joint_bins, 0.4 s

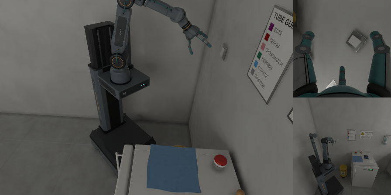R joints -44 5 107 -6 27 -7, 457 386 1233, 50 50 -71, 52 47 71, 142, tips 0 -82 147, 71 41 147, -71 41 147. Torso joints 541. Camera 1100 -665 1713, -59 53 -62, 66 75 2

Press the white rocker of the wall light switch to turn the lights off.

done
